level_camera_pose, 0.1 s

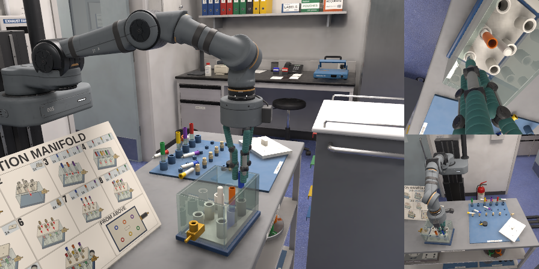R 89 377 807, 1 100 0, -72 0 -70, 15. Base. Camera 509, -1 31 95, 100 3 0
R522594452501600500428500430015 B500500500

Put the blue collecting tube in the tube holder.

R522598451501600500428500430010
